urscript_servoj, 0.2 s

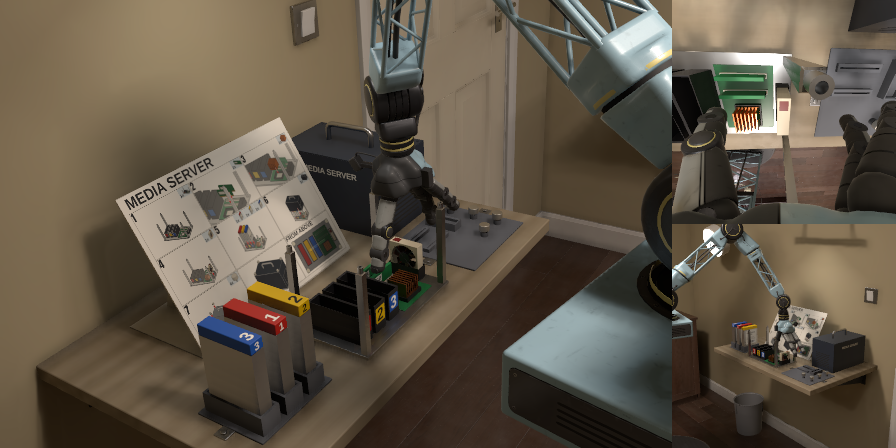R joints -1 45 -20 108 21 30 50, 673 -179 90, 0 -6 -100, 15 -99 6, 152, tips 0 -91 177, 30 123 158, 0 90 178, -30 124 157. Torso joints 570. Base. Camera -202 776 796, 66 -59 -46, -70 -71 -8
servoj([-0.0091, 0.7790, -0.3448, 1.8832, 0.3639, 0.5235, 0.8675])
rq_move(0)
set_thumb([0.000, -0.091, 0.177])
set_index([0.030, 0.123, 0.158])
set_middle([0.000, 0.090, 0.178])
set_ring([-0.030, 0.124, 0.157])
set_torso([0.570])
set_base([0.000, 0.000, 0.0000])

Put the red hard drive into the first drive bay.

servoj([-0.0225, 0.7363, -0.3582, 1.8905, 0.3407, 0.5556, 0.8599])
rq_move(12)
set_thumb([0.000, -0.084, 0.176])
set_index([0.030, 0.125, 0.157])
set_middle([0.000, 0.081, 0.178])
set_ring([-0.030, 0.125, 0.157])
set_base([0.000, 0.000, 0.0001])
